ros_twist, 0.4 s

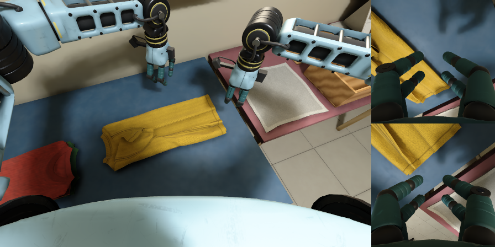R 449 -160 878, 0 0 -100, 94 -35 0, 29, tips 18 -23 131, 19 22 131, -19 22 131, -19 -22 131. L 536 78 879, 0 0 -100, 94 -35 0, 28, tips 19 22 131, 19 -22 131, -19 -22 131, -19 23 131. Base. Head 0 62. Camera 119 -1 1309, 47 0 -88, 0 -100 0

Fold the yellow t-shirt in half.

right_twist: {linear: {x: -0.067, y: 0.004, z: -0.024}, angular: {x: 0.00, y: -0.02, z: -0.49}}
right_gripper: {position: 0.029}
right_thumb: {thumb_x: 0.000, thumb_y: 0.000, thumb_z: 0.000}
right_index: {index_x: 0.000, index_y: 0.000, index_z: 0.000}
right_middle: {middle_x: 0.000, middle_y: 0.000, middle_z: 0.000}
right_ring: {ring_x: 0.000, ring_y: 0.000, ring_z: 0.000}
left_twist: {linear: {x: -0.010, y: -0.104, z: -0.023}, angular: {x: -0.01, y: 0.00, z: -0.48}}
left_gripper: {position: 0.028}
left_thumb: {thumb_x: 0.000, thumb_y: 0.000, thumb_z: 0.000}
left_index: {index_x: 0.000, index_y: 0.000, index_z: 0.000}
left_middle: {middle_x: 0.000, middle_y: 0.000, middle_z: 0.000}
left_ring: {ring_x: 0.000, ring_y: 0.000, ring_z: 0.000}
cmd_vel: {linear: {x: 0.000, y: 0.000}, angular: {z: 0.000}}
head: {pan: 0.00, tilt: 0.00}
